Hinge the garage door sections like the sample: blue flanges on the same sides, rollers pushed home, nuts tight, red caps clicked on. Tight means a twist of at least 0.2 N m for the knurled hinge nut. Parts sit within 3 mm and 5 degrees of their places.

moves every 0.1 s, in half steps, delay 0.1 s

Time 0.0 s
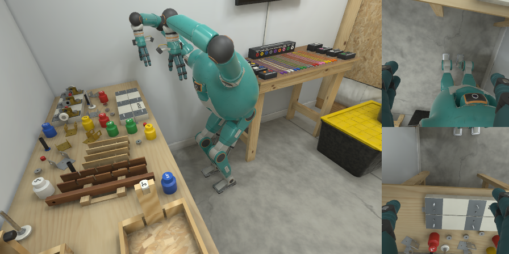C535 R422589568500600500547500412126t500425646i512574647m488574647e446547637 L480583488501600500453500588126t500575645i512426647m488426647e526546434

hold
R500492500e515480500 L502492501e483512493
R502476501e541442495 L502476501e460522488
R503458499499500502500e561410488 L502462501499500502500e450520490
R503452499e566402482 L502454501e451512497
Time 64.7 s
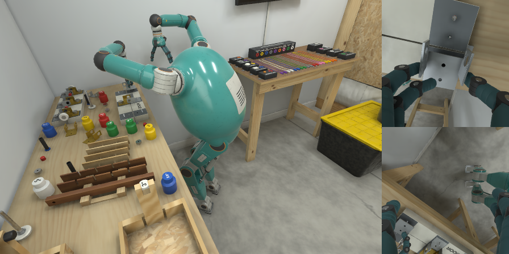C535 R446595589500600500592500460126t500425646i512574647m488574647e496550642 L389624566502600499448502585044t500532645i512461647m488480644e394564492

L500508500
L500508500
L500510500
L500510500
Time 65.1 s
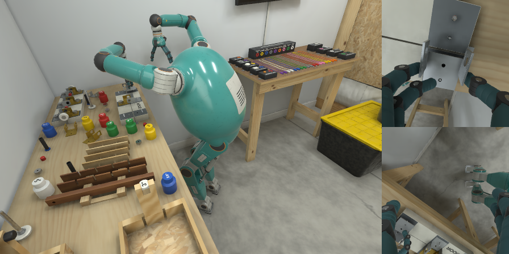C535 R446595589500600500592500460126t500425646i512574647m488574647e496550642 L389626566502600499448502585044t500532645i512461647m488480644e394565492

L500510500
L500510500
L502510501
L500508500
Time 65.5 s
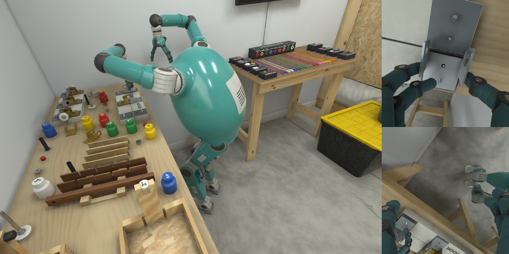C535 R446595589500600500592500460126t500425646i512574647m488574647e496550642 L389628566502600499448502585044t500532645i512461647m488480644e394566492

L500504500
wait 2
L500502500t500493499i500513498
Lt500499500i500501500
L500500500t500501500i500499500m500499500
Lt500503500i500497500m500497500e501494503
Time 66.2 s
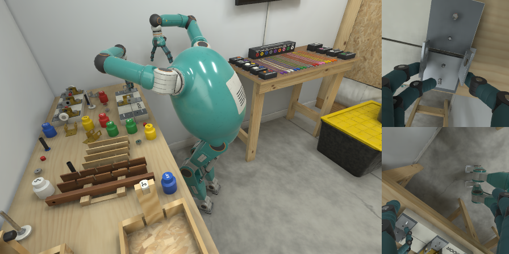C535 R446595588500600500592500460126t500425646i512574647m488574647e496550642 L389629566502600499448502585046t500533645i512460647m488480644e393566492

Lt500504500i500497500m500495500
Lt500507500i500493500m500488501
Lt500511500i500491500m500480502
Li500495500m500481502
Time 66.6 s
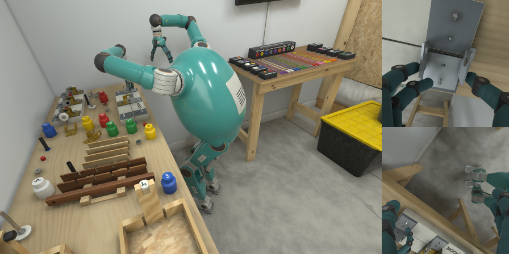C535 R446595588500600500592500460126t500425646i512574647m488574647e496550642 L389629566502600499448502585066t500542645i512452647m488466646e394566492

Li500500499
Li500504499
Lm500497500
Li500502500
L499484497
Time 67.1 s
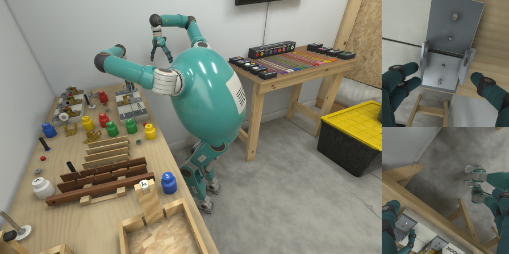C535 R446595589500600500592500460126t500425646i512574647m488574647e496550642 L389629566502600499448502585073t500545645i512455646m488457647e394566492

L498448495500496500500
L489428478500490500500
L471436445500478500500
L453458414500470500500
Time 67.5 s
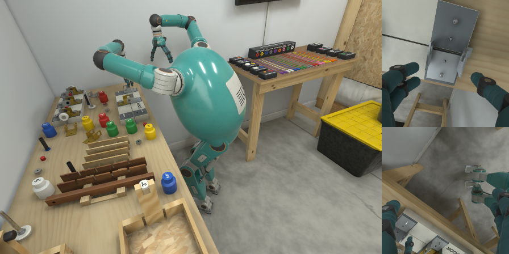C535 R446595589500600500592500460126t500425646i512574647m488574647e496550642 L388618563502600499443502582073t500545645i512455647m488456647e393559486

L445482397500468500500
L444500395500468500500
L442504394499468502500e493494402
L442504394499468502500
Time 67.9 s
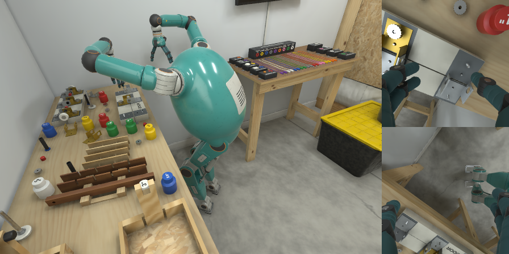C535 R446595588500600500592500460126t500425646i512574647m488574647e496550642 L374615538501600500423501564073t500546645i512455647m488456647e390558465

L442504394498468499500
L443506392498466499500
L443504392500466500500
L443504392499468502500
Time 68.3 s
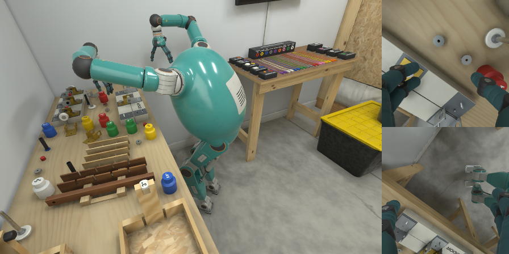C535 R446595589500600500592500460126t500425646i512574647m488574647e496550642 L363615518501600500411501546073t500546645i512455647m488456647e391559446

L443504392499468502500e516502435
L442504394499468502500e518502440
L442502394500468500500e517504449
L443504392500468500500e517506453
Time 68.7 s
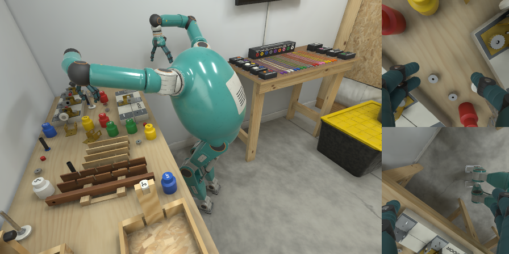C535 R446595589500600500592500460126t500425646i512574647m488574647e496550642 L350616495500600500403500523073t500546645i512455647m488456647e395560433

L444504395500468500500e515504463
L445508397499468502500e510508471
L449514403499470502500
L457528420499474502500
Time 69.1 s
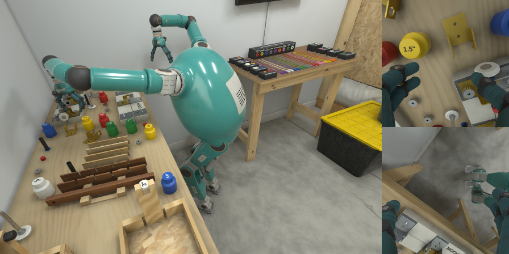C535 R446595589500600500592500460126t500425646i512574647m488574647e496550642 L338618472500600500400500499073t500546645i512455647m488456647e398562426

L472546452499480502500
L488546478498486499500
L497524492
L500506500499498502500
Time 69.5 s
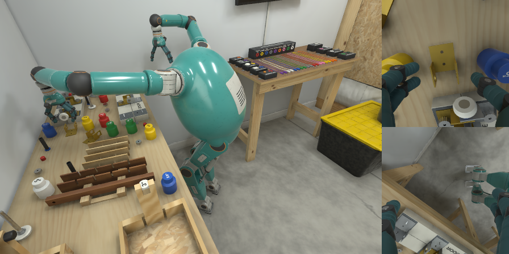C535 R446595589500600500592500460126t500425646i512574647m488574647e496550642 L333626463501600500401501486073t500546645i512455647m488456647e397565425

hold
L500500500500500500500
hold
hold
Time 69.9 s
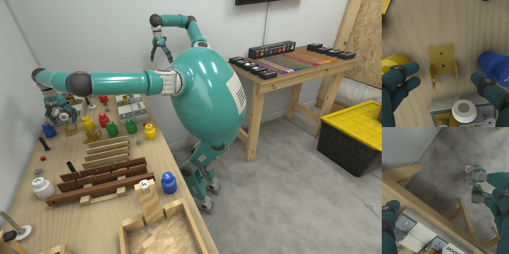C535 R446595588500600500592500460126t500425646i512574647m488574647e496550642 L333626463500600500401500485073t500546645i512455647m488456647e397565424

L502500501t500499500i500501500m500501500
L504500502t500494500i500504500m500504500
Lt500496500
L502502501t500495500i500504500m500504500
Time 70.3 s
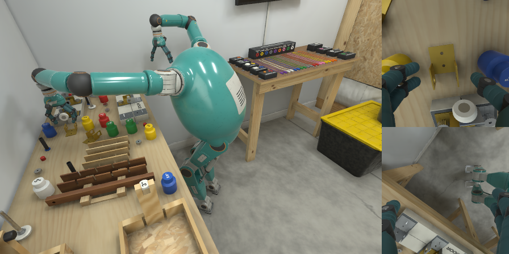C535 R446595589500600500592500460126t500425646i512574647m488574647e496550642 L333626463500600500401500485067t500542645i512458647m488458647e397565424

L502516501t500489499i500509499m500509499
L502532501t500501500i500501500m500501500
L500538500t500503500m500499500
L499536502
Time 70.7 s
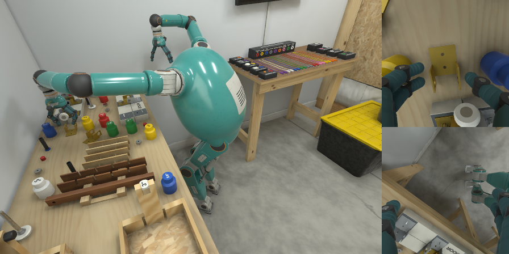C535 R446595589500600500592500460126t500425646i512574647m488574647e496550642 L334631463500600500401500485058t500537645i512462646m488463646e397567424

L500532500
L500528500
L500516500m500499500
hold
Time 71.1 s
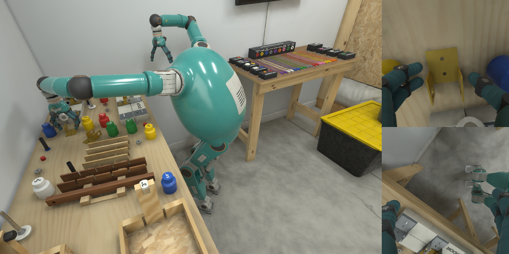C535 R446595588500600500592500460126t500425646i512574647m488574647e496550642 L334637463500600500401500485064t500542645i512460647m488460646e397569424

hold
L500500500
hold
Lt500491500i500508500m500508500
Lt500488500i500512500m500512500
Lt500488500i500512500m500512500
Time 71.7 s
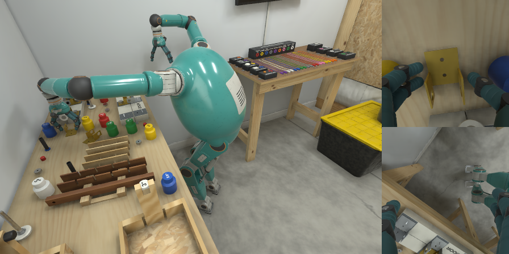C535 R446595589500600500592500460126t500425646i512574647m488574647e496550642 L334637463500600500401500485053t500536645i512465647m488465646e397569424

Lt500499500i500501500m500501500
Lt500496499i500501499m500503499
Lt500490497i500505498m500508498
Lt500485496i500510498m500512498
Lm500512498
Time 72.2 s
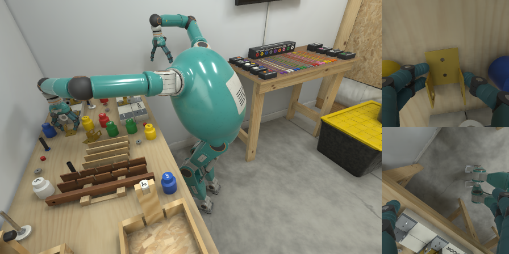C535 R446595589500600500592500460126t500425646i512574647m488574647e496550642 L334637463500600500401500485043t500530645i512474645m488467646e397569424

L500478500500504500500t500485497i500509499m500516497
L500440500500510500500i500506499m500518496
L503404510502520501500t500486497i500505499m500520496
L512388524500534500500t500486496i500503499e503458514
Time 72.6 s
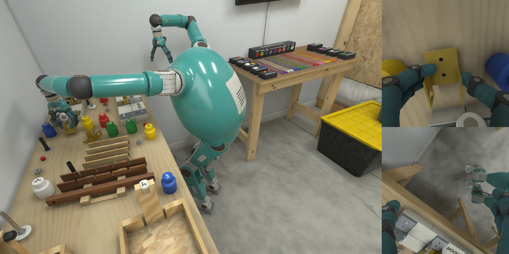C535 R446595588500600500592500460126t500425646i512574647m488574647e496550642 L334629463500600500400500491038t500528645i512481644m488466647e397565424

L523400550500544500500
L535432584500548500500
L545468607498548499500
L549492617498546499500
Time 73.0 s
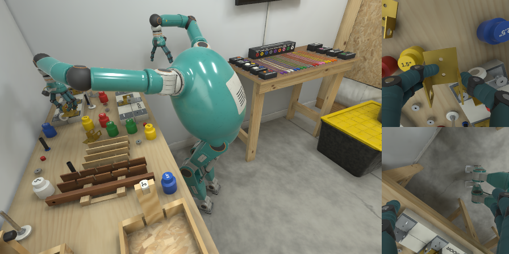C535 R446595588500600500592500460126t500425646i512574647m488574647e496550642 L341611480500600500404500527037t500528645i512483644m488466647e396559430

L552502621501546498500
L550504620503546499500e483490558
L550504620500548500500e483490567
L551502618500548500500
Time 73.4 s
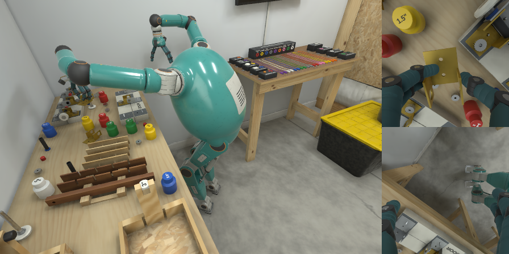C535 R446595588500600500592500460126t500425646i512574647m488574647e496550642 L350611502500600500416500555037t500528645i512483644m488466647e392558442

L550504620500546500500
L549502617502546501500
L550502620502548501500
L551502618500546500500
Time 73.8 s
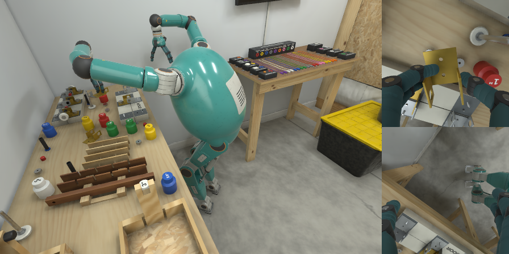C535 R446595588500600500592500460126t500425646i512574647m488574647e496550642 L362612528500600500441500581037t500528645i512483644m488466647e390559461

L548504615500544500500
L547506612500544500500
L541512595500538500500e516504587
L530524569500528500500t500487497m500521495
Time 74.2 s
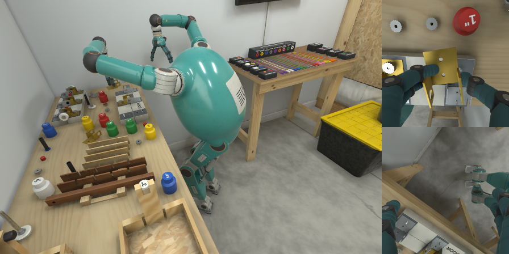C535 R446595589500600500592500460126t500425646i512574647m488574647e496550642 L372613552500600499471501596037t500528645i512483644m488466647e392560482

L517524542502518501500
L507512516
L501500503
hold
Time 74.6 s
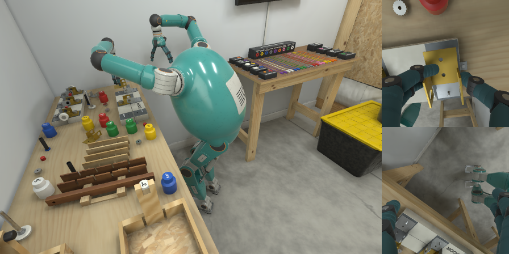C535 R446595588500600500592500460126t500425646i512574647m488574647e496550642 L375617560500600500482500598037t500528645i512483644m488466647e393562487

hold
L500502500499500497500
L501506503498502495500
L500510504499502493500
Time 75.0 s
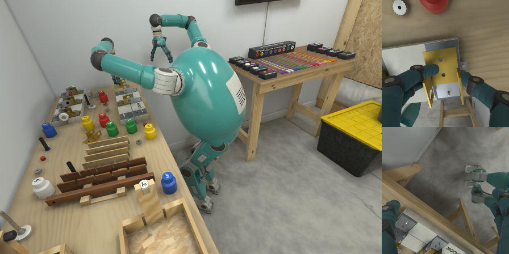C535 R446595589500600500592500460126t500425646i512574647m488574647e496550642 L376618560502600499482501598037t500528645i512483644m488466647e393562488

L501510503
L500510500
L498510499
L498510499
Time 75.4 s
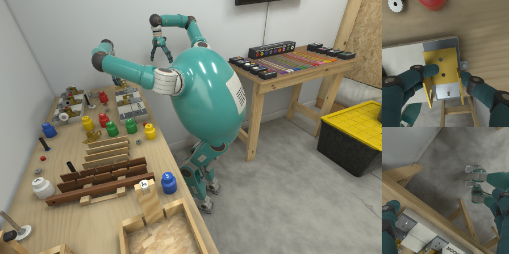C535 R446595589500600500592500460126t500425646i512574647m488574647e496550642 L375620560503600499482502598037t500528645i512483644m488466647e393564489

L500510500
L502510501
L502510501
L500510500
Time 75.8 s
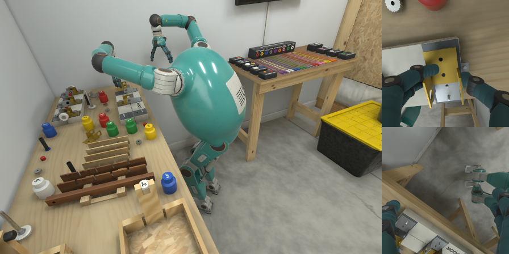C535 R446595589500600500592500460126t500425646i512574647m488574647e496550642 L376622561503600499482502598037t500528645i512483644m488466647e392565489

L500510500
L500510500
L500510500
L500510500
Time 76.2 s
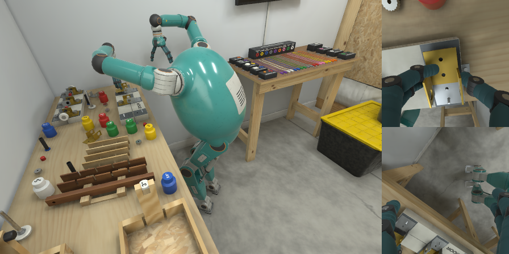C535 R446595589500600500592500460126t500425646i512574647m488574647e496550642 L376625561503600499482502598037t500528645i512483644m488466647e392566488

L500510500
L500510500
L500510500
L500510500
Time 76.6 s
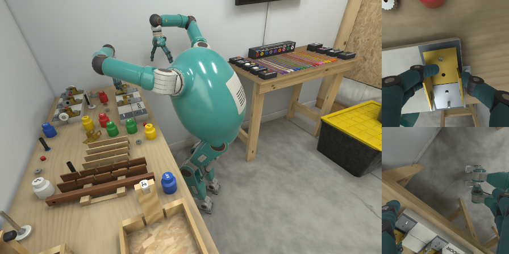C535 R446595589500600500592500460126t500425646i512574647m488574647e496550642 L376627561503600499483502598037t500528645i512483644m488466647e392567488

L500510500
L500510500
hold
hold
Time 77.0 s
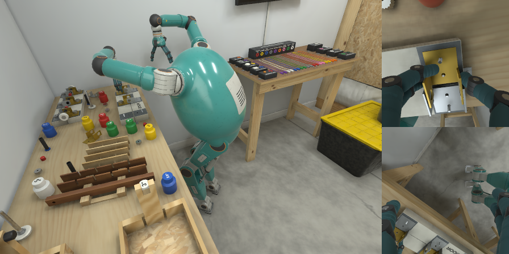C535 R446595588500600500592500460126t500426646i512573647m488573647e496550642 L376629561503600499482501598037t500528645i512483644m488466647e392568488

Rt500501500i500499500m500499500 L500502500t500488497m500520495
Rt500510500i500490500m500490500 Lt500495499m500509499
Rt500512500i500488500m500488500 Lt500501500m500499500
Rt500511500i500489500m500489500 Lt500502500i500498500m500498500
Rt500508499i500490499m500490499 Lt500503500i500496500m500497500
Rt500507500i500489500m500489500 Lt500504500i500495500m500497500
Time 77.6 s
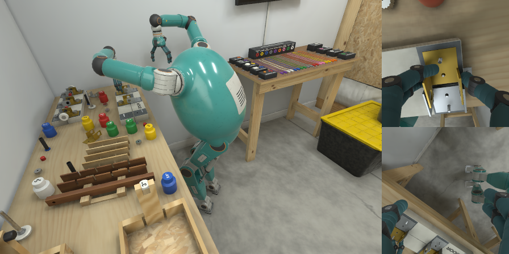C535 R446595589500600500592500460104t500438646i512560647m488560647e496550642 L376629561503600499482502598041t500530645i512482643m488463647e392568488

Rt500506500i500489500m500489500 Lt500510500i500483502m500491500
Rt500506500i500488500m500488500 Lt500510500i500481502m500492499
Rt500507500i500489500m500489500 Li500483502m500497499
Rt500507500i500489500m500489500 Li500490501m500502499
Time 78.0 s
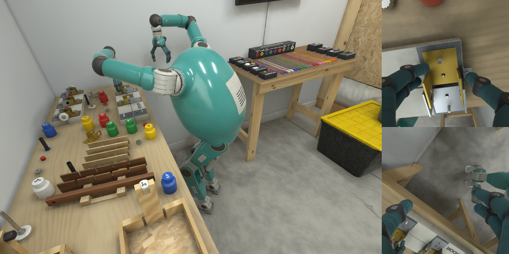C535 R446595589500600500592500460083t500446646i512546647m488546647e496550642 L376629561503600499482502598063t500540645i512465646m488456647e392568488

Rt500508500i500488500m500488500 Li500495501
Rt500509500i500488500m500488500
Rt500509500i500488500m500488500
Rt500509500i500488500m500488500
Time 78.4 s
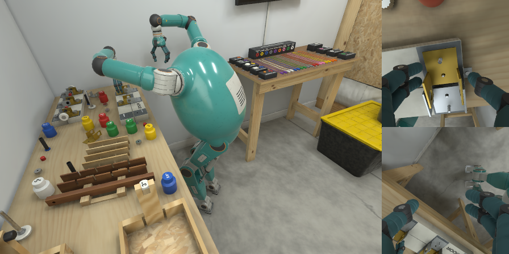C535 R446595589500600500592500460057t500457646i512531647m488531647e496550642 L376629561503600499482502598065t500541645i512460647m488459646e392568488

Rt500509500i500488500m500488500
Rt500512500i500494500m500494500
Rt500512500i500494500m500494500
Rt500512500
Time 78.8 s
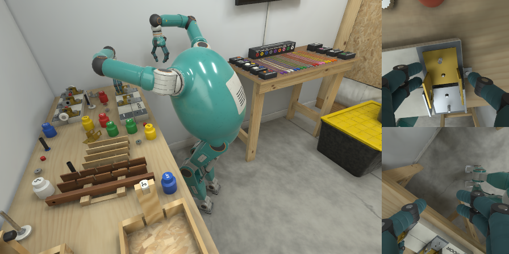C535 R446595589500600500592500460038t500468646i512523647m488523647e496550642 L376629561503600499482502598065t500541645i512460647m488459646e392568488

Rt500502499i500497499m500497499
Rt500514495i500488496m500488496
Rt500505500i500499500m500499500
Rt500514496i500491497m500491497
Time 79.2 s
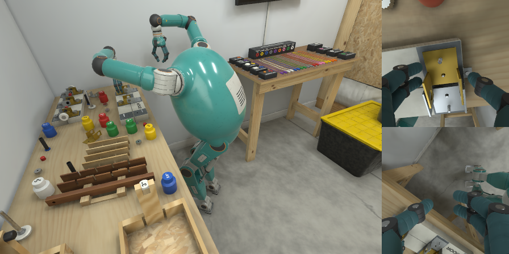C535 R446595589500600500592500460019t500479643i512515645m488515645e496550642 L376629561503600499482502598065t500541645i512460647m488459646e392568488

Rt500496502i500505502m500505502
Rt500498501
L500498500
Rt500499501 L501476498
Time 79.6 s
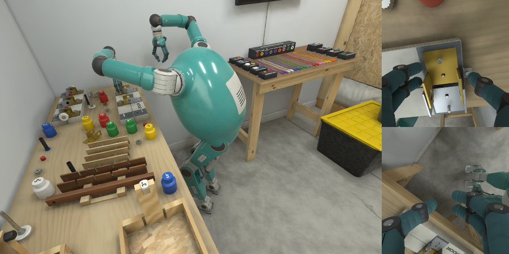C535 R446595589500600500592500460023t500479645i512519647m488519647e496550642 L376629561503600499482502598065t500541645i512460647m488459646e392568488

L500446496
Ri500501500m500501500 L492440471
L485456436499498502500
L479484409499496502500
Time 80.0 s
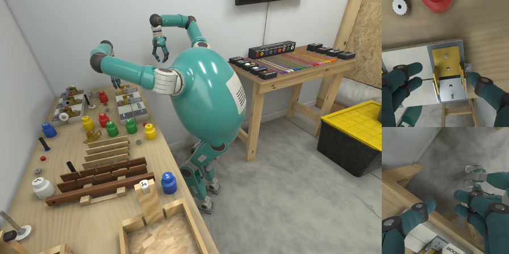C535 R446595589500600500592500460025t500478645i512520647m488520647e496550642 L373618551502600499481501598065t500541645i512460647m488459646e391563482

L478512400
L477530398499498502500
L475532397499498502500e495504401
L478530400499496502500
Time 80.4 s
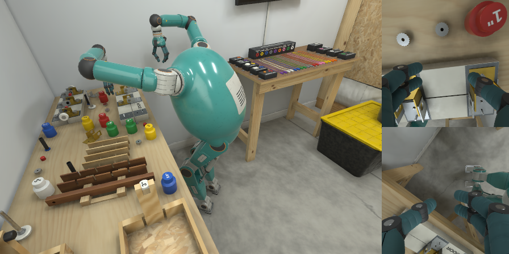C535 R446595589500600500592500460025t500478645i512520647m488520647e496550642 L368623529501600499479501598065t500541645i512460647m488459646e388563460

L482530408
L484532424500498500500
L486534445
L491524468
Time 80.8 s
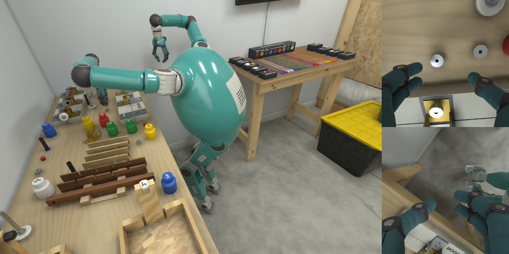C535 R446595588500600500592500460025t500478645i512520647m488520647e496550642 L365630514501600499478501598065t500541645i512460647m488459646e389566445

L496510488
L500500500499500502500
hold
L500500500
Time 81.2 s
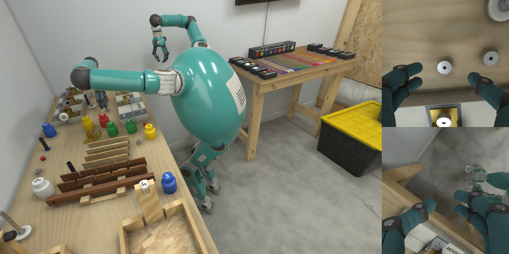C535 R446595589500600500592500460025t500478645i512520647m488520647e496550642 L365631514500600499478501598065t500541645i512460647m488459646e390566444

Lt500498500i500502500m500502500
L500506500t500490500i500510500m500510500
L500514500t500488500i500512500m500512500
L500520500t500488500i500512500m500512500
L500522500503500499500t500499500i500501500m500501500
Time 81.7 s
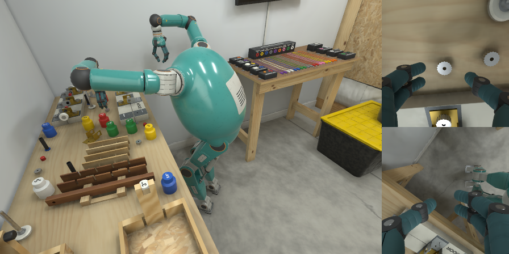C535 R446595589500600500592500460025t500478645i512520647m488520647e496550642 L365633514500600499478501598044t500531645i512470647m488469646e389567444

L501520503t500496499i500504499m500503500
L500518500t500497500i500504500m500504500
L500518500m500504500
L500518500m500504500
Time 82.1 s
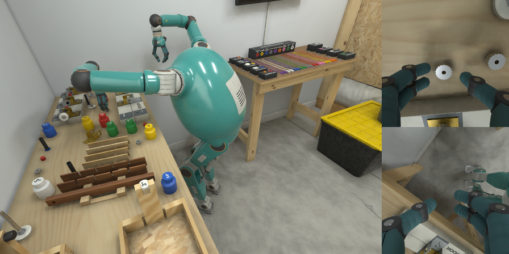C535 R446595589500600500592500460025t500478645i512520647m488520647e496550642 L365637514500600500478500598037t500527645i512474646m488473646e389570443

L499516502t500497500i500503500
L500514500t500500501i500501500m500500501
L500510500i500499500m500501500
Lt500501500i500499500m500501500
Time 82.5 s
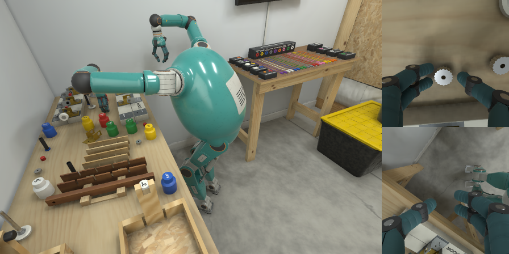C535 R446595589500600500592500460025t500478645i512520647m488520647e496550642 L365640514500600500478500598034t500526646i512476647m488474647e389571443

hold
hold
Lt500498500i500502500m500501500
Lt500490500i500510500m500510500
Lt500498500i500502500m500501500
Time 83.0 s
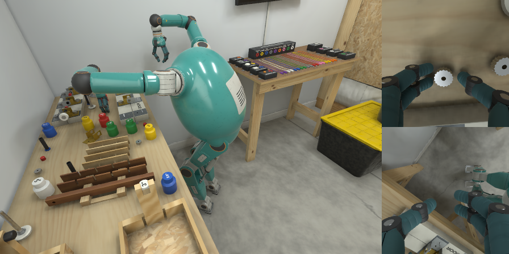C535 R446595589500600500592500460025t500478645i512520647m488520647e496550642 L365640514500600500478500598030t500524646i512477647m488476647e389571444

Lt500499500i500501500m500501500
Lt500495500i500505500m500505500
Lt500495500i500505500m500505500
Lt500495500i500505500
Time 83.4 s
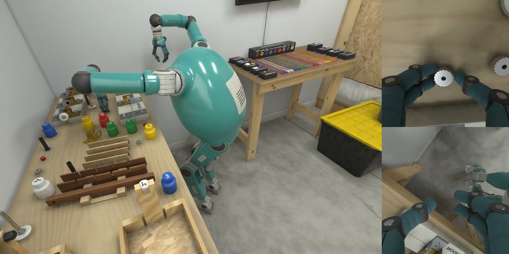C535 R446595589500600500592500460025t500478645i512520647m488520647e496550642 L365640514500600500478500598020t500519646i512482647m488481647e389571444

Lt500499500i500501500m500501500
Lt500495498i500503499m500504499
Lt500491496i500506497m500507497
L500498500500498500500t500489496i500508497m500509497
L502476501500492500500t500490496
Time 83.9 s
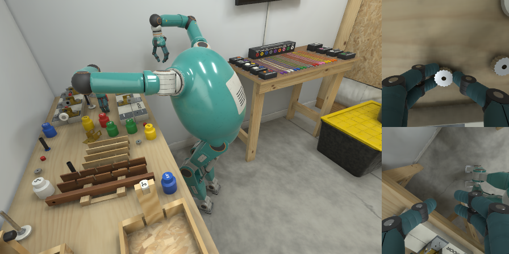C535 R446595589500600500592500460025t500478645i512520647m488520647e496550642 L365640514500600500478500598017t500517645i512484646m488482646e389571443

L502442505500486500500t500490496
L511426522500468500500e504460517
L524434542500448500500m500509497
L534448559500438500500
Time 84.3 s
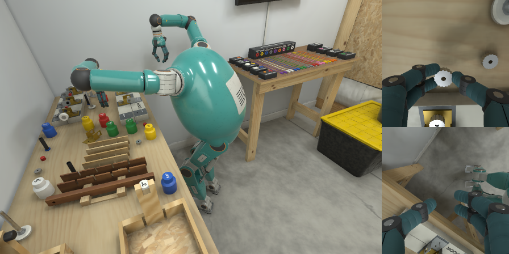C535 R446595588500600500592500460025t500478645i512520647m488520647e496550642 L366629517500600500460500592016t500516645i512484646m488482646e389564447

L537460567498434499500
L539468572500434500500
L542472576500432500500
L542474576501434498500e506476570
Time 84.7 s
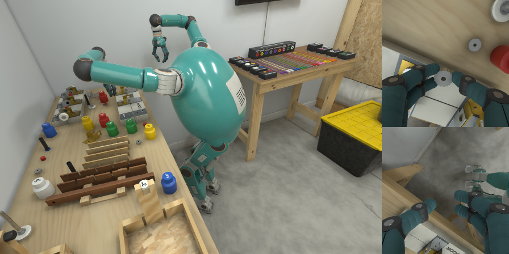C535 R446595589500600500592500460025t500478645i512520647m488520647e496550642 L376620534500600500418500558016t500516645i512484646m488482646e389560460

L542474576501434498500e510476571
L541474575502432501500e514474571
L541478573500434500500
L541476575502434501500
